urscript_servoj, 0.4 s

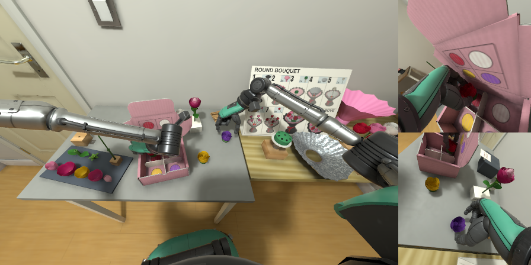R joints 56 56 -48 93 88 -76 -33, 503 -245 61, -18 -10 -98, 46 87 -18, 38, tips 15 10 124, 15 83 126, 6 44 74, -10 40 66, -21 39 60. L joints 108 18 -118 114 58 -101 150, 462 78 72, 19 7 -98, -62 -76 -18, 15, tips 15 -24 125, 15 -66 126, 7 -43 73, -10 -41 65, -21 -39 59. Torso joints 221. Base. Camera 147 -20 489, 64 -18 -75, -23 -97 3
servoj([0.9801, 0.9799, -0.8449, 1.6268, 1.5332, -1.3243, -0.5782]) # right
rq_move(154) # right
set_thumb([0.015, 0.010, 0.124]) # right
set_index([0.015, 0.083, 0.126]) # right
set_middle([0.006, 0.044, 0.074]) # right
set_ring([-0.010, 0.040, 0.066]) # right
set_little([-0.021, 0.039, 0.060]) # right
servoj([1.8829, 0.3222, -2.0598, 1.9835, 1.0131, -1.7627, 2.6203]) # left
rq_move(214) # left
set_thumb([0.015, -0.024, 0.125]) # left
set_index([0.015, -0.066, 0.126]) # left
set_middle([0.007, -0.043, 0.073]) # left
set_ring([-0.010, -0.041, 0.065]) # left
set_little([-0.021, -0.039, 0.059]) # left
set_torso([0.221])
set_base([0.000, 0.000, 0.0000])

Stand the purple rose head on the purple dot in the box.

servoj([0.9502, 0.9610, -0.8573, 1.5990, 1.5121, -1.2861, -0.6017]) # right
rq_move(153) # right
set_ring([-0.010, 0.041, 0.066]) # right
set_little([-0.020, 0.039, 0.060]) # right
servoj([1.8314, 0.3016, -2.0954, 1.9498, 0.9668, -1.7364, 2.6460]) # left
rq_move(223) # left
set_thumb([0.015, -0.027, 0.124]) # left
set_index([0.015, -0.064, 0.125]) # left
set_ring([-0.010, -0.041, 0.064]) # left
set_base([0.000, 0.000, -0.0002])
